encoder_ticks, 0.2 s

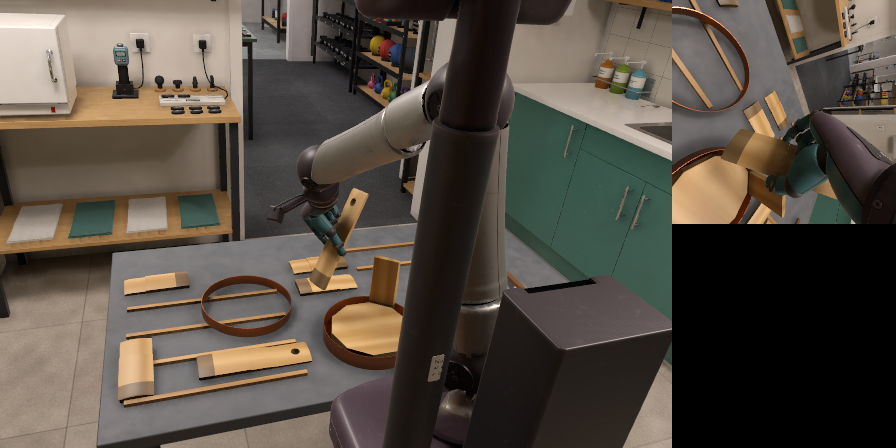R joints -39 11 -19 113 -37 38 25, 482 68 177, -8 -47 -88, 97 18 -19, 37, tips 15 10 124, 14 78 125, 6 45 63, -10 42 56, -22 42 51. Torso joints 669. Base. Camera -414 386 729, 83 -30 -47, -30 -95 7
1604,2176,1826,3328,1623,2480,2333,37,15,10,124,14,78,125,6,45,63,-10,42,56,-22,42,51,669,0,0,2048

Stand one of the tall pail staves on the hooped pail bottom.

1455,2134,1829,3457,1346,2546,2629,22,16,22,124,16,66,123,6,45,62,-10,42,57,-21,42,51,669,0,0,2048
